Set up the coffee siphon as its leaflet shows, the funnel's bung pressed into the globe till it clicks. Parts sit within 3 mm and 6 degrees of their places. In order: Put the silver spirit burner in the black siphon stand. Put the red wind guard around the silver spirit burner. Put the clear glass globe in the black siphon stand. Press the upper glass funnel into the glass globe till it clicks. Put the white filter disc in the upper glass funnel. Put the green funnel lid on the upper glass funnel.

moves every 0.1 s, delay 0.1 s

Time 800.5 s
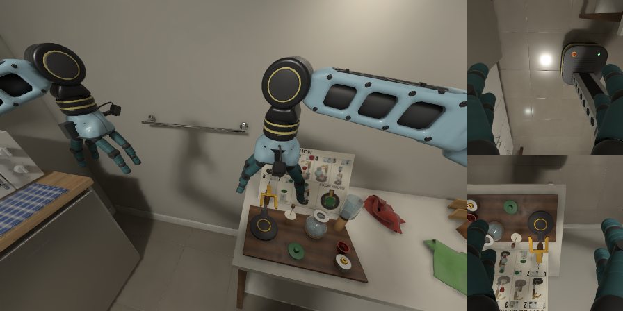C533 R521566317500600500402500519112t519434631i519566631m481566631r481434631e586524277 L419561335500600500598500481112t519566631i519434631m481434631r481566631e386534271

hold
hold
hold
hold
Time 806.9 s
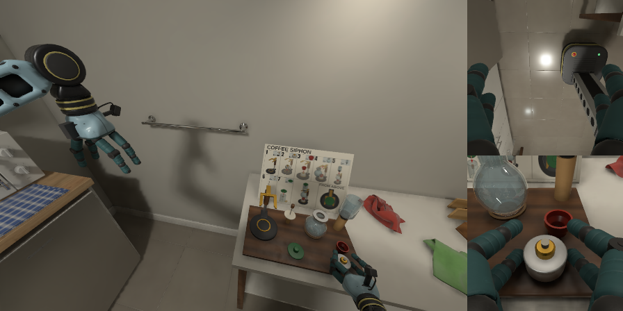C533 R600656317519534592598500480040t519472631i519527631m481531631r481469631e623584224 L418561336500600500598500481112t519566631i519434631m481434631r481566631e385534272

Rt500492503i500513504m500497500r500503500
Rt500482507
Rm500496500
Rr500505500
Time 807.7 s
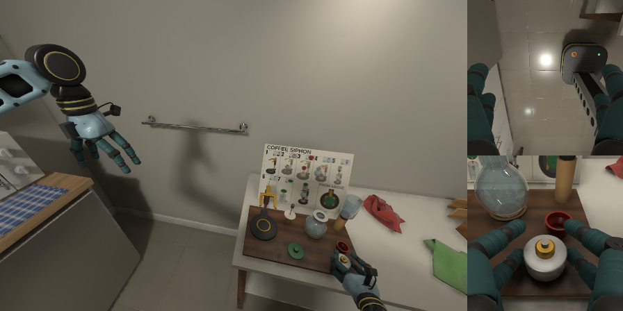C533 R599655318519534592598500480038t519473631i519527631m481531632r481469632e624583223 L418561336500600500598500481112t519566631i519434631m481434631r481566631e385534272

R457474517m500491498r500509499
R447480521m500490498r500510498
R442487523
R440492524m500489498r500511498e478534534
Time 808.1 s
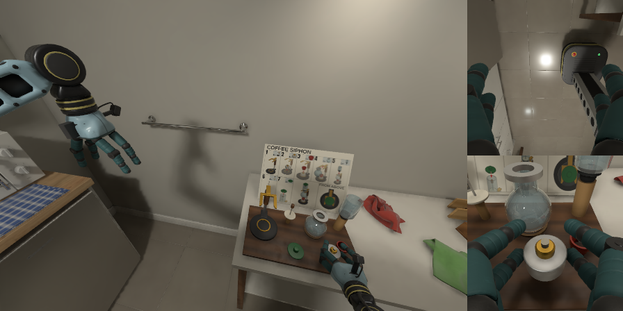C533 R587647323519534592598500480038t519473631i519527631m481530632r481469632e622586227 L418561336500600500598500481112t519566631i519434631m481434631r481566631e385534272

R440496525m500489497r500512498
R440499525m500488497
R440502525m500487497r500513497e465528544
R440504524m500487497e463518552
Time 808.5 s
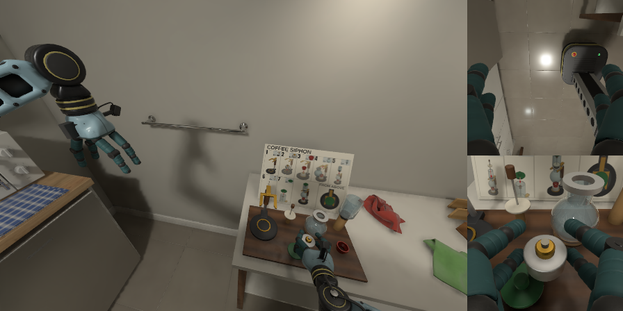C533 R568645331519534592598500480038t519473631i519527631m481530632r481470632e614598238 L418561336500600500598500481112t519566631i519434631m481434631r481566631e385534272

R440505525m500486497r500514497e461509558
R442507527r500514497e457502559
R445509529m500485496r500515496e454496558
R451509532r500516496e453491553
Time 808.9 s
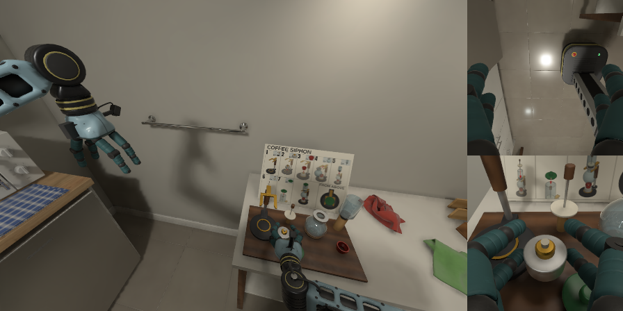C533 R548647340519534592598500480038t519473631i519527631m481530632r481470632e601603256 L418561336500600500598500481112t519566631i519434631m481434631r481566631e385534272

R464507532m500484496e460491540
R480504529r500516496e472493526
R493502522m500483496r500517496
R500500512m500482496
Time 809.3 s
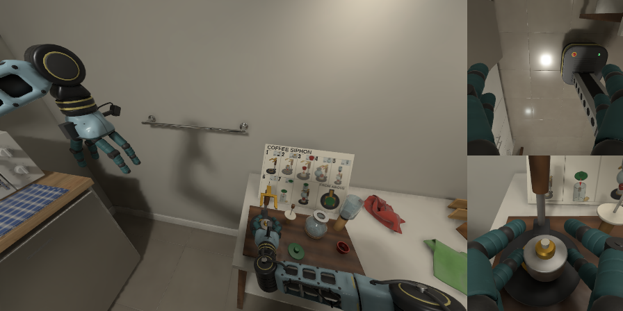C533 R534650350519533592598499480038t519473631i519527631m481530631r481470631e587601270 L418562336500600500598500481112t519566631i519434631m481434631r481566631e386534272

Rr500518496
Rm500481495r500518495
Rr500519495
Rm500480495
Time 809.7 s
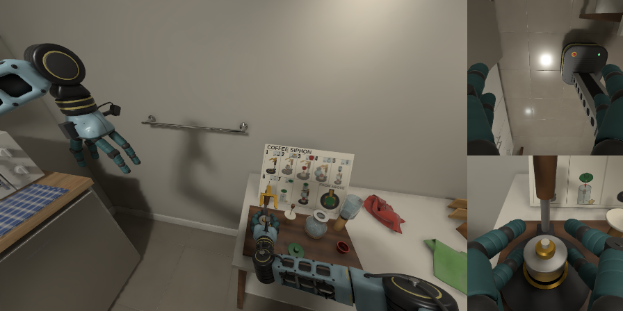C533 R534650354519534592598500480038t519473631i519527631m481530631r481470631e586600271 L418561336500600500598500481112t519566631i519434631m481434631r481566631e385534272

Rr500520495
R501501499m500479495
R501502499m500478494
R500503499r500521494
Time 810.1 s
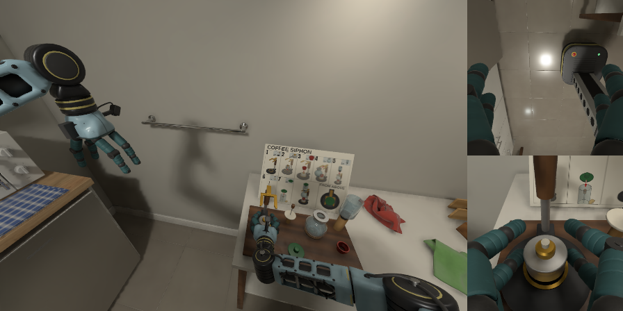C533 R534650354519534592598500480038t519473631i519527631m481530631r481470631e586600271 L418561336500600500598500481112t519566631i519434631m481434631r481566631e385534272

R500504499m500477494
R501504499r500522494
R501504499m500476493
R501503499r500523494
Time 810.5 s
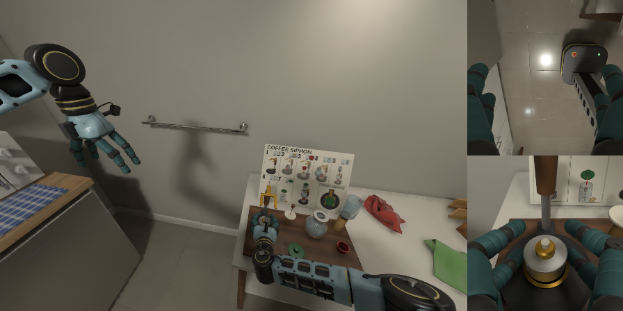C533 R534652354519534592598500480038t519473631i519527631m481530631r481470631e585600271 L418561336500600500598500481112t519566631i519434631m481434631r481566631e385534272

R501502498t500494500i500506500m500482495r500517495
R501502499t500484500i500516500m500492498r500506498
Rm500495498r500504498
Rm500497499r500502499
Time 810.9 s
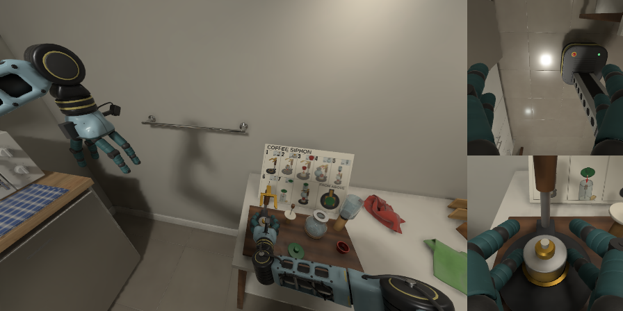C533 R534653354519534592598500480057t519463631i519536632m481530631r481469631e585601271 L418561336500600500598500481112t519566631i519434631m481434631r481566631e385534272

Rm500500499r500500499
Rm500502500r500498500
Rm500504500r500496500
Rm500505500r500494501
Rm500508500r500492501
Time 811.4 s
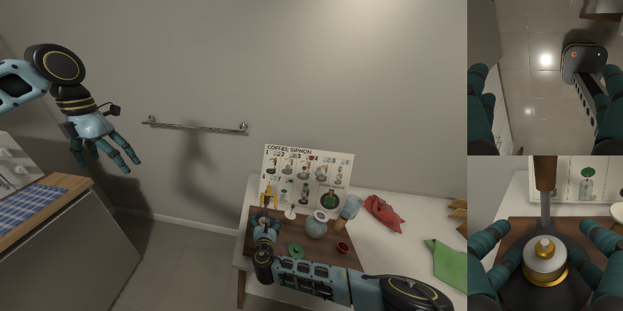C533 R534653354519534592598500480070t519457631i519543631m481533631r481467630e585601271 L418561336500600500598500481112t519566631i519434631m481434631r481566631e385534272

Rm500508501r500492501
Rm500507500r500494500
hold
hold
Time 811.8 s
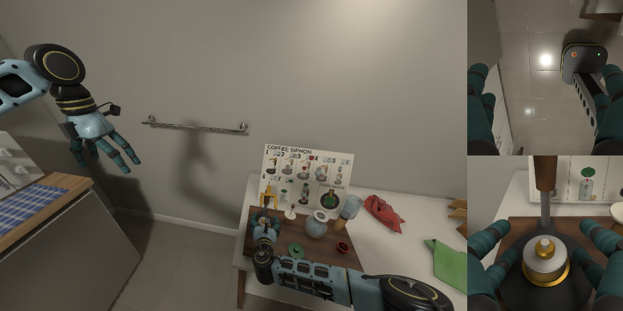C533 R534653354519534592598500480070t519457631i519543631m481541631r481459632e585601271 L418561336500600500598500481112t519566631i519434631m481434631r481566631e385534272

R499497490m500501500
R497495480
R496491464
R498487452t500505500i500495500m500495500r500505500
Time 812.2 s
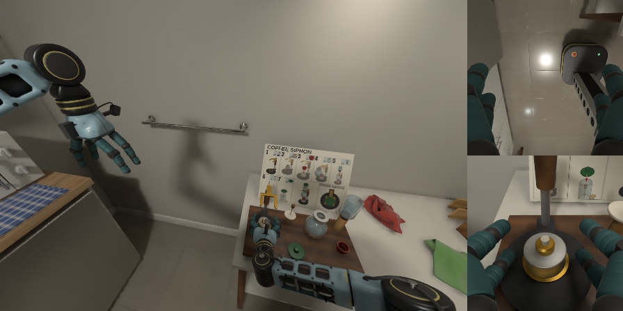C533 R533652352519534592598500480070t519457631i519543631m481543631r481457631e586601270 L418561336500600500598500481112t519566631i519434631m481434631r481566631e385534272

R509485446
R523485445m500495500
R538487451t500504500i500496500m500496500r500504500
R549488459t500509499i500487499m500487499r500513499
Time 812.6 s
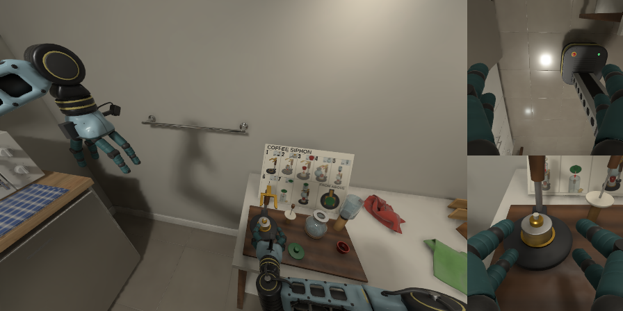C533 R535648335518535592598500481062t519461631i519539631m481539631r481461631e594601265 L418561336500600500598500481112t519566631i519434631m481434631r481566631e386534272

R557491467t500502500i500497500m500498500r500503500
R561493473
R564495478i500504500
R565496482
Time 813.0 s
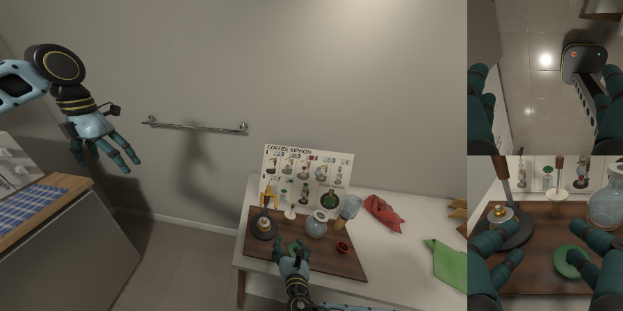C533 R552645324518535592598500481052t519466631i519533631m481534631r481467631e610594254 L418561336500600500598500481112t519566631i519434631m481434631r481566631e385534272

R566497486
R567498489r500499500
R567500492
R567502495
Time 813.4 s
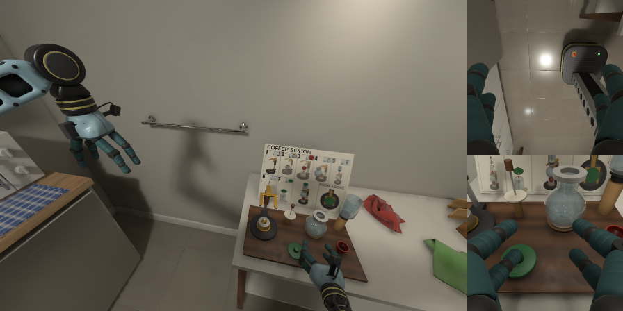C533 R574644319518534592598500481055t519464631i519536631m481536631r481465631e622583240 L418561336500600500598500481112t519566631i519434631m481434631r481566631e385534272

R566504499
R562506503
R551509507
R537511510
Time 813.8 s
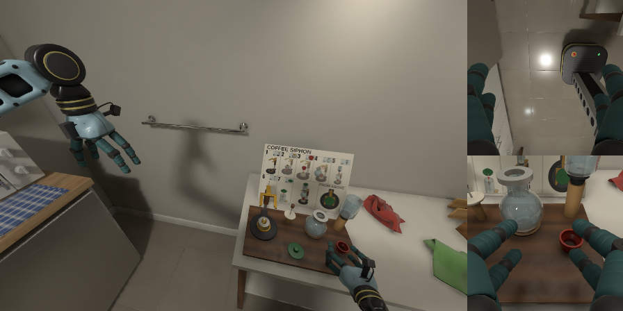C533 R596645319518534592598500481055t519464631i519536631m481536631r481465631e626575229 L418561336500600500598500481112t519566631i519434631m481434631r481566631e385534272

R522508509
hold
R503501501
hold
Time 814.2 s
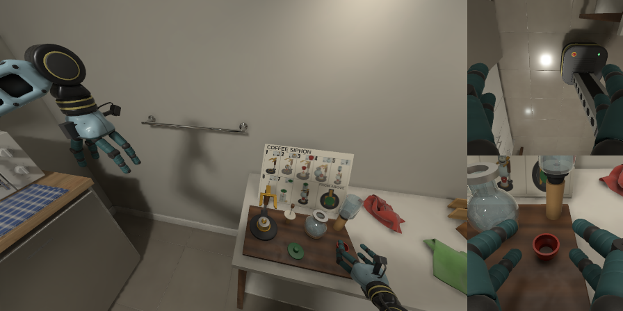C533 R605648322518534592598500481055t519464631i519536631m481536631r481465631e626574228 L418561336500600500598500481112t519566631i519434631m481434631r481566631e385534272

hold
hold
R501506506
R502512513e496508518
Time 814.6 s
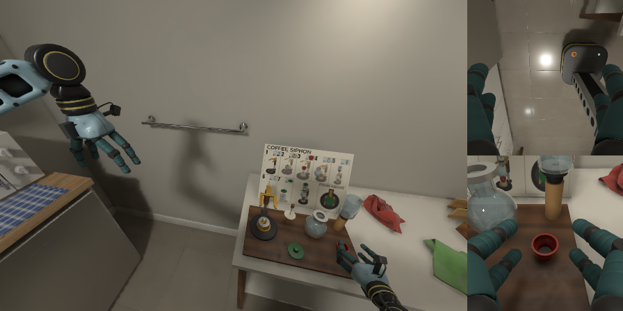C533 R606648322519534592598500480055t519464631i519536631m481536631r481465631e626574228 L418561336500600500598500481112t519566631i519434631m481434631r481566631e385534272

R503516518
R504516519
R503514515
R502510511t500506500i500494500m500494500r500506500
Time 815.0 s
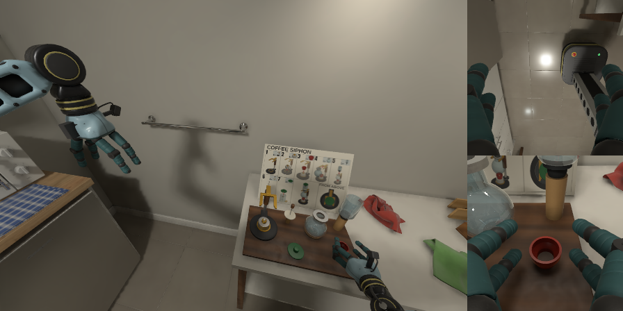C533 R607654328518534592598500481055t519464631i519536631m481536631r481465631e625577234 L418561336500600500598500481112t519566631i519434631m481434631r481566631e385534272

R502506506t500504500i500498500m500498500r500502500
Rt500510499i500485498m500485498r500515498
Rt500504500i500495500m500496500r500505500
Rt500505500i500495500m500495500r500505500
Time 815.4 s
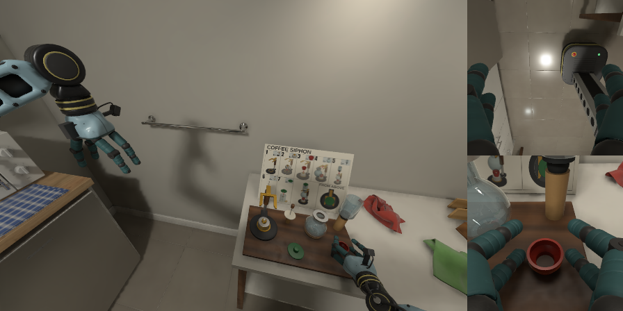C533 R607656330518534592598500480040t519472631i519528631m481528630r481472631e624579237 L418561336500600500598500481112t519566631i519434631m481434631r481566631e385534272

Rt500503499i500496499m500495499r500505499
Rt500516495i500476492m500475492r500525492
Rt500526489i500461481m500459481r500541480
Rt500527487i500461476m500455474r500545473
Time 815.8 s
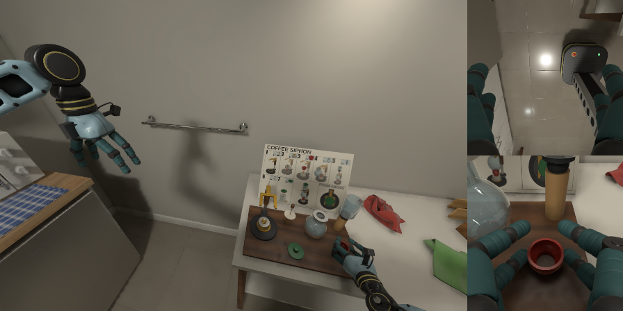C533 R607656330519534592598500480016t519483628i519514628m481526630r481474631e624579237 L418561336500600500598500481112t519566631i519434631m481434631r481566631e385534272

Rt500489505i500516507m500497501r500502501
R498493499t500485507i500523510
R496482499i500522509m500496501
R486471499i500512503m500494500r500504500
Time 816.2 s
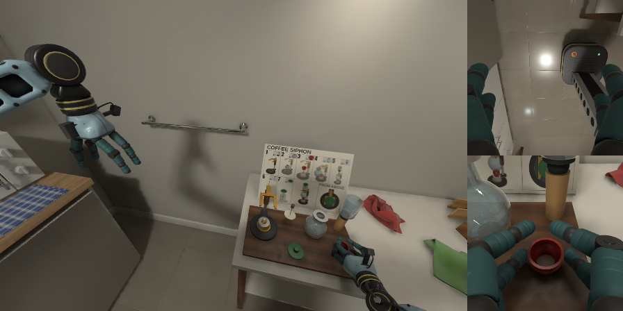C533 R607655330519534592598500480021t519480631i519516630m481527632r481473632e624579237 L418561336500600500598500481112t519566631i519434631m481434631r481566631e385534272

R470464498t500498500r500505499
R454465499m500493499r500506499
R441472500m500493498r500507498
R435480503m500492498r500508498
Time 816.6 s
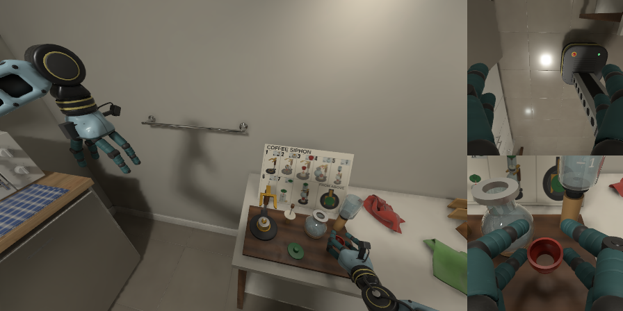C533 R597644330519534592598500480032t519476631i519524631m481527632r481473632e625576235 L418561336500600500598500481112t519566631i519434631m481434631r481566631e385534272

R432487505e485517537
R431492508m500491498r500509498
R431494510m500491497
R431497512m500490497r500510498
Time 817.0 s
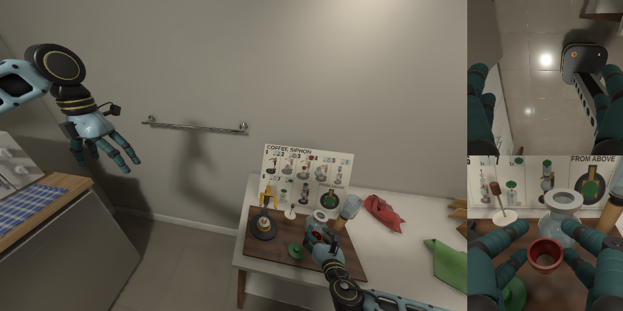C533 R574640332519534592598500480032t519476631i519524631m481526632r481473632e621580245 L418561336500600500598500481112t519566631i519434631m481434631r481566631e385534272

R432498514
R433499518m500489497r500511497
R434500521
R438501526m500488497r500512497e448511544
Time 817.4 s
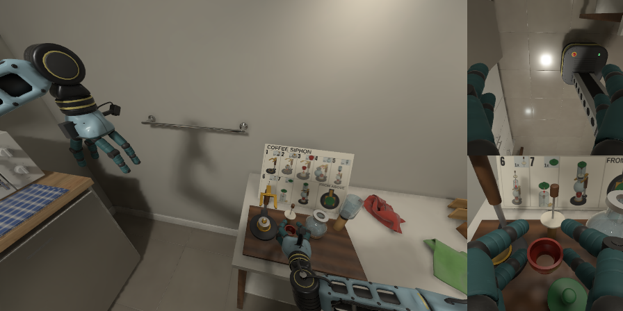C533 R552639338519534592598499480032t519476631i519524631m481526632r481473632e609589260 L418561336500600500598500481112t519566631i519434631m481434631r481566631e385534272

R445501533r500512497e448498545
R460500536r500513497e456489539
R479499535m500487496e470489526
R493498526m500486496r500514496
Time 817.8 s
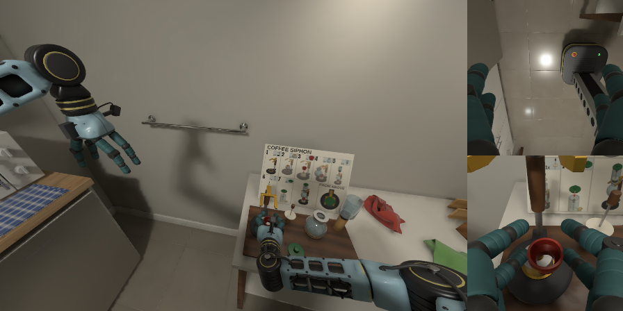C533 R535640348519534592598499480032t519476631i519524631m481526632r481474632e592592274 L418562336500600500598500481112t519566631i519434631m481434631r481566631e386534272

R501498515
Rm500485496r500515496
hold
Rr500516496
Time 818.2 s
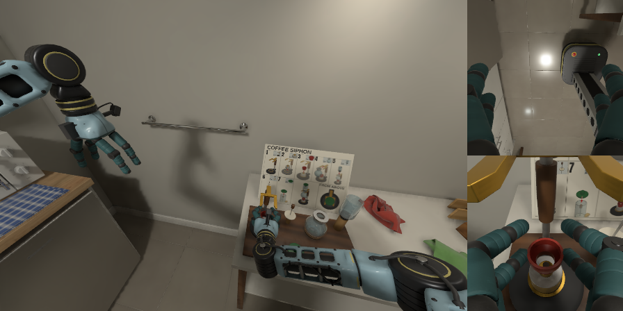C533 R533640354519534592598500480032t519476631i519524631m481526631r481474631e588590277 L418561336500600500598500481112t519566631i519434631m481434631r481566631e385534272

Rm500484496
Rm500484495r500517495
Rm500483495
hold
R502500499m500482495r500518495
hold
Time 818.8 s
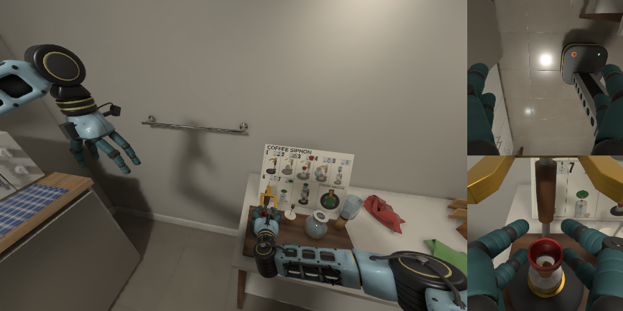C533 R534640354519534592598500480032t519476631i519524631m481526631r481474631e588590277 L418562336500600500598500481112t519566631i519434631m481434631r481566631e385534272

Rr500519495
Rm500481494
Rr500519494
Rm500480494r500520494
hold
R500501498m500479494
R500504498m500479493r500521493
R500506498m500478493
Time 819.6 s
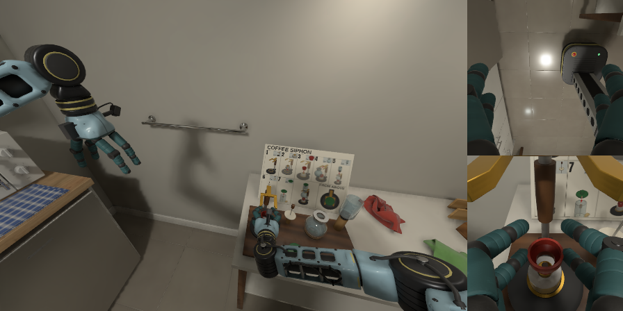C533 R534641354519534592598500480032t519476631i519524631m481526631r481474631e588590277 L418562336500600500598500481112t519566631i519434631m481434631r481566631e385534272

R501507499r500522493
R501506499m500477493
R501505499
R500505498m500477492r500523493
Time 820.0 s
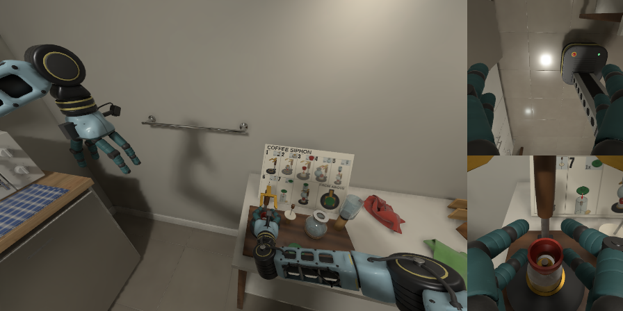C533 R534643354519534592598500480032t519476631i519524631m481526631r481474631e588591277 L418562336500600500598500481112t519566631i519434631m481434631r481566631e385534272

R500505498m500476492
R500505499r500523492
R501504499r500524492
R501503499m500475492
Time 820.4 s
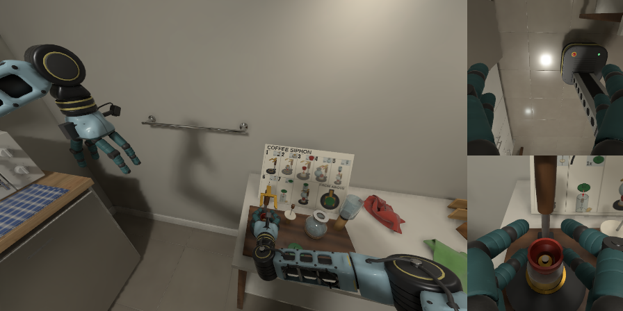C533 R534645354519534592598500480032t519476631i519524631m481526631r481474631e587592277 L418562336500600500598500481112t519566631i519434631m481434631r481566631e385534272

R501503499t500494500i500506500m500481493r500518494
Rt500485500i500515500m500491496r500508496
Rm500494497r500505497
R501501498m500496498r500503498
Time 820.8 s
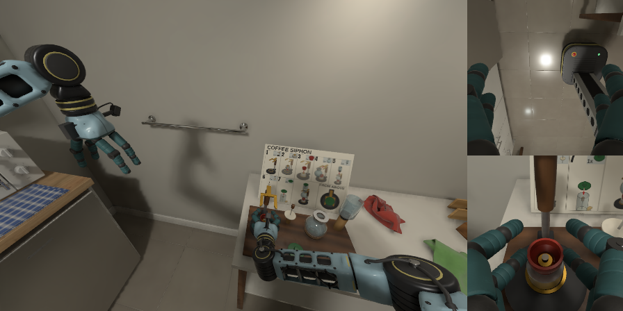C533 R534646354519534592598500480049t519467631i519532631m481526631r481474631e587592277 L418562336500600500598500481112t519566631i519434631m481434631r481566631e385534272

Rm500498499r500501499
Rm500500499r500499499
Rm500503499r500497500
Rm500505500r500496500
Rm500507501r500494501
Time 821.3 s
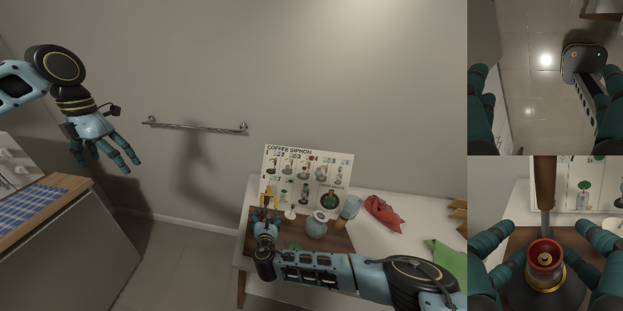C533 R534646354519534592598500480061t519461631i519538631m481528630r481471630e587592277 L418562336500600500598500481112t519566631i519434631m481434631r481566631e385534272

Rm500509501r500492501
Rm500508501r500493501
R500498495r500495501
R498497487
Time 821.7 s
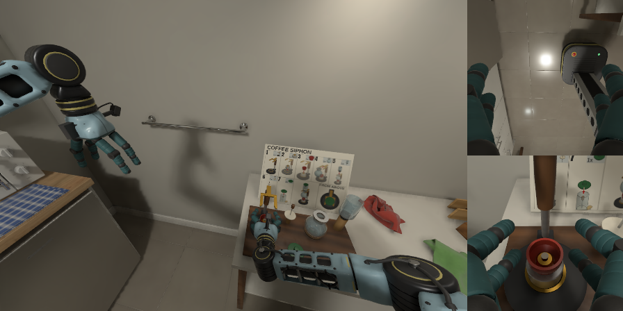C533 R534646354519534592598500480061t519461631i519539631m481536631r481464631e587592277 L418562336500600500598500481112t519566631i519434631m481434631r481566631e385534272

R499496477
R502496467500499500500r500499500
R514496463500497500500t500488500i500512500m500512500r500488500
R531497463499495500500t500477500i500523500m500523500r500477500
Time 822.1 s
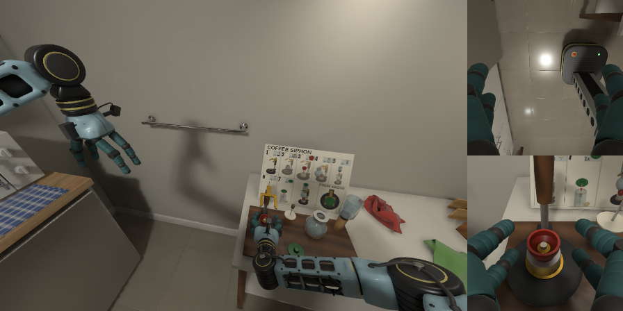C533 R534645348518535592598500481061t519461631i519539631m481539631r481461631e589592275 L418562336500600500598500481112t519566631i519434631m481434631r481566631e385534272

R548499467498493500500
R558500471498493501500i500514499r500486499
R562500476498493501500
R564501479498493501500
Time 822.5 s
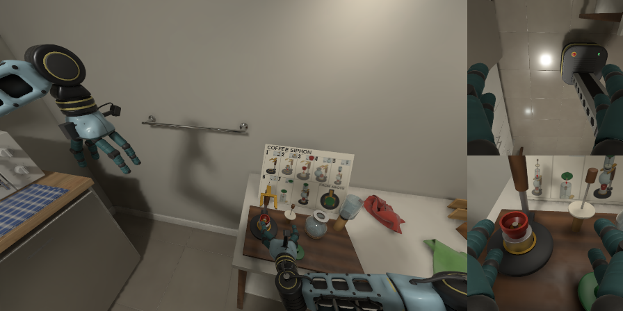C533 R546645337511536592599500488104t519439631i519560631m481559631r481440632e604588267 L418562336500600500598500481112t519566631i519434631m481434631r481566631e385534272

R565502482498492500500
R566504484498492500500m500501500
R565504487498492500500
R564506492498493500500
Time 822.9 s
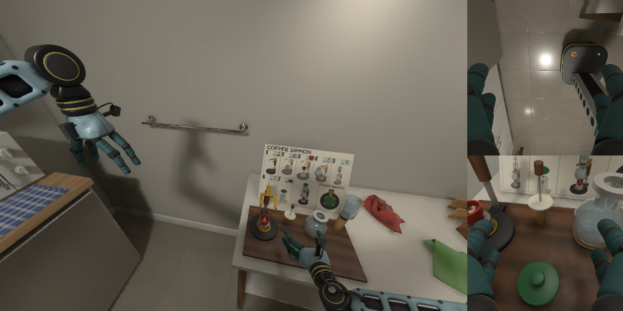C533 R567646331503538592600500497107t519438631i519562631m481561631r481438631e619578251 L418562336500600500598500481112t519566631i519434631m481434631r481566631e385534272

R556507498498494500500
R543508506499495500500
R527507510499496500500
hold
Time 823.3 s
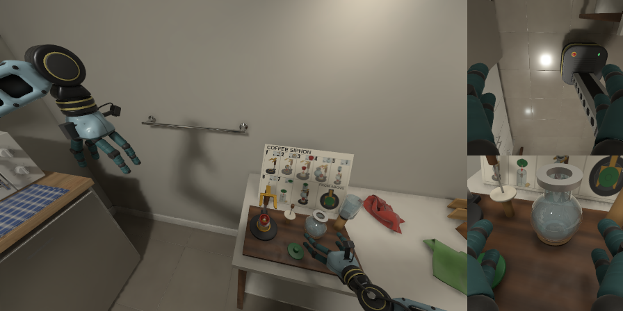C533 R585648330496540591600500505107t519438631i519562631m481562631r481438631e625573239 L418561336500600500598500481112t519566631i519434631m481434631r481566631e385534272

R505502503
hold
hold
hold
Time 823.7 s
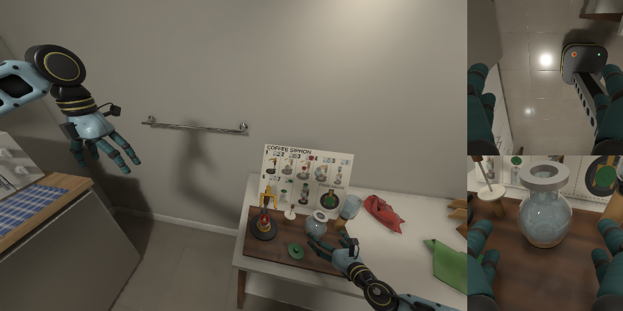C533 R589649332494541591600500507107t519438631i519562631m481562631r481438631e625573238 L418562336500600500598500481112t519566631i519434631m481434631r481566631e385534272

hold
hold
R499499500
R498499500
hold
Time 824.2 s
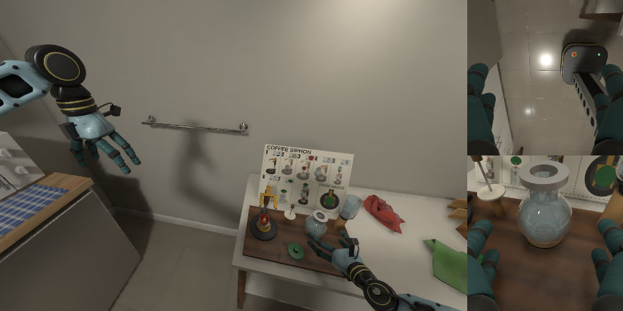C533 R589649332494541591600500506107t519438631i519562631m481562631r481438631e625573239 L418562336500600500598500481112t519566631i519434631m481434631r481566631e385534272

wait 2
R500500499
hold
R500500500
R500503508e497500512
R499506516
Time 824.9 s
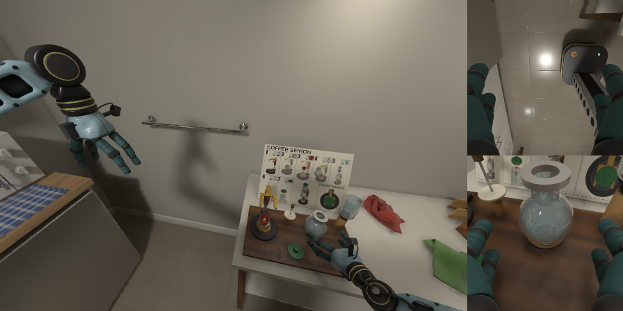C533 R588649332494541591600500506107t519438631i519562631m481562631r481438631e625573239 L418562336500600500598500481112t519566631i519434631m481434631r481566631e385534272

R499510526
R498512531
R498511530
R498509526
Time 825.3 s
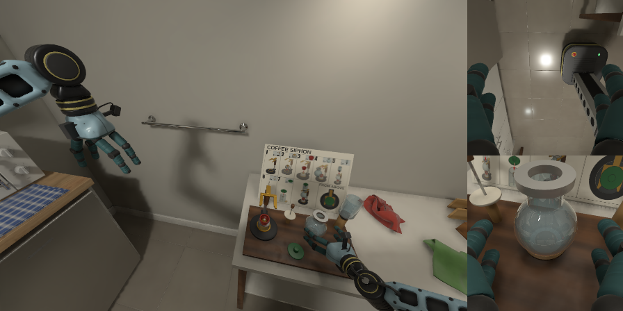C533 R588652340494541591600500507107t519438631i519562631m481562631r481438631e622575246 L418561336500600500598500481112t519566631i519434631m481434631r481566631e385534272

R499507519
R499505512t500506500i500493500m500494500r500506500
R500502506t500512500i500487500m500488500r500512500
R500501503t500511500i500488500m500488500r500512500
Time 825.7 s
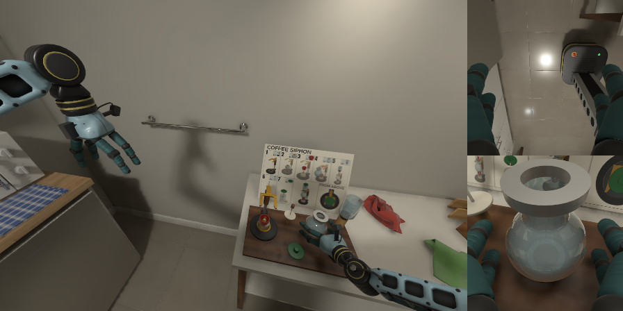C533 R587655347494541591600500507105t519440631i519561631m481561631r481439631e619577252 L418561336500600500598500481112t519566631i519434631m481434631r481566631e385534272

Rt500511500i500488500m500488500r500511500
Rt500503501i500495501m500495501r500504501
Rt500515500i500477500m500477500r500522500
Rt500527497i500458493m500459493r500541493
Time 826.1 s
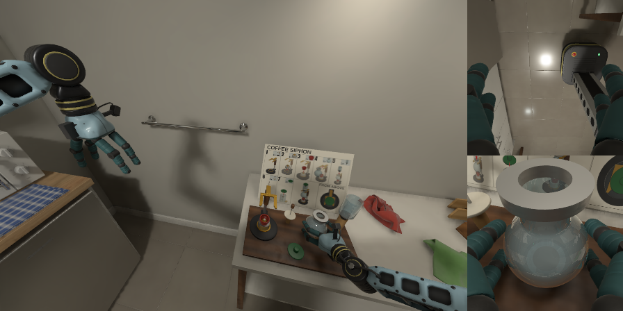C533 R587656348494541591600500506079t519453632i519548631m481548631r481452631e618578253 L418561336500600500598500481112t519566631i519434631m481434631r481566631e385534272

R500499499t500537492i500445482m500446483r500554483
hold
Rt500533493i500448483m500449484r500551484
Rt500530494i500452486m500453487r500546487
R501498499t499527496i500456489m500458490r500542490
